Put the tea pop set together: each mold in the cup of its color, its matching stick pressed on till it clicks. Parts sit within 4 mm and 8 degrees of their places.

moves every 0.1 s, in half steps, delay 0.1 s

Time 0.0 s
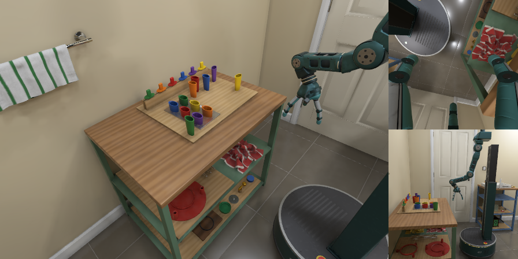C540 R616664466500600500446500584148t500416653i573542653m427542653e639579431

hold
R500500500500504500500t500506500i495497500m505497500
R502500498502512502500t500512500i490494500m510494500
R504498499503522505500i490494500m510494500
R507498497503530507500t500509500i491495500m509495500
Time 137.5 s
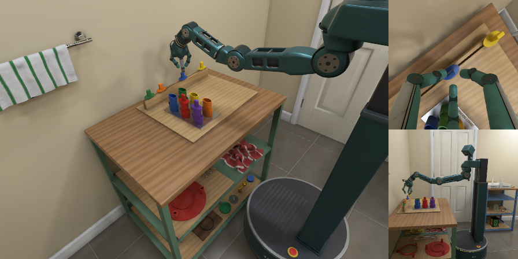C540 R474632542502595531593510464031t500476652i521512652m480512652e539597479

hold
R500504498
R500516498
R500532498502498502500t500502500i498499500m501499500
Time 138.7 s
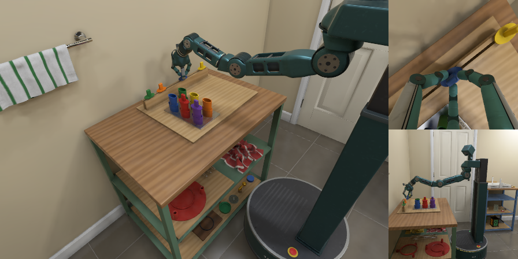C540 R474644542500595531593511465022t500480652i516509652m483510651e541605478

Rt500505498i494496497m506497497
Rt500504501i497499501m503498501
Rm502499501
Rt500498501i502501501m498501501
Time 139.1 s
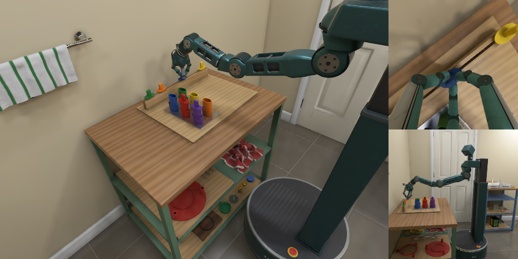C540 R474643542500595531593511465014t500484651i512507650m487508650e541605478

Rt500501498i497498498m503498498
R500498500t500502497m503498497
R500482500t500506498i494496498m506497498
R500458500m506497498
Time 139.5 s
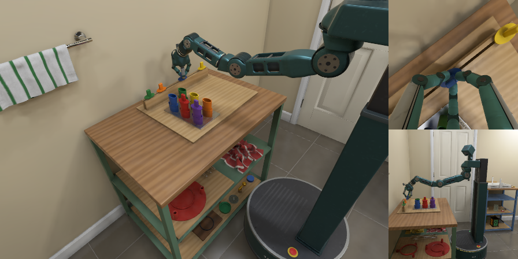C540 R474643542500595531593511465013t500484651i512507651m487508651e541605478

R500434500500498500500t500506499i494496498m507496498
R499424496498494500500t500507497i493496496m508495496
R498438481498482498500i492496496
R494460468498470498500
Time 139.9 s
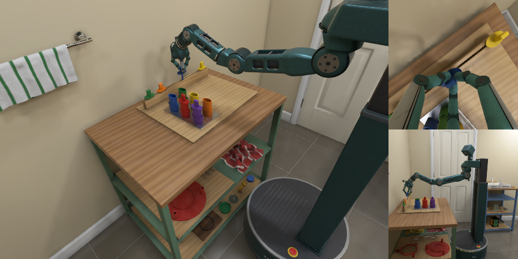C540 R473632541500595531594511467010t500485652i510506651m488507651e540600479

R492478460498462498500t500507497m508495496
R491482455496462497500i492496496
R493486454496462497500
R491486453496462497500m509495495
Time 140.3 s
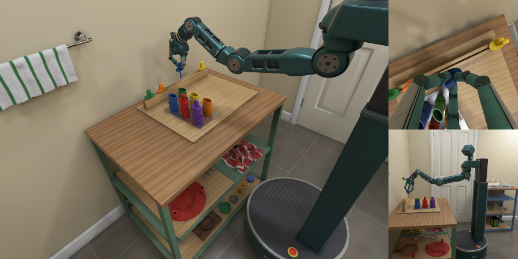C540 R472625534494595529599509491010t500485652i510506651m488507651e540601479

R491488453496462497500
R491488453496462497500
R491490453496462497500
R491492453496462497500
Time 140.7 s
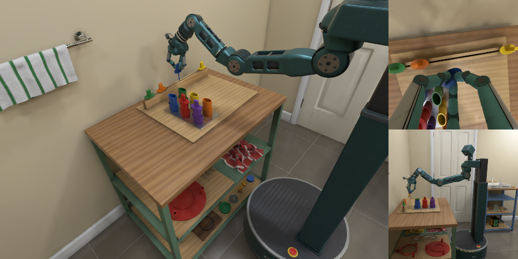C540 R470623524488596525598507518010t500485652i510506651m488507651e540602478

R491490453496462497500
R491490453496462497500
R491490453496462497500
R491492453496462497500
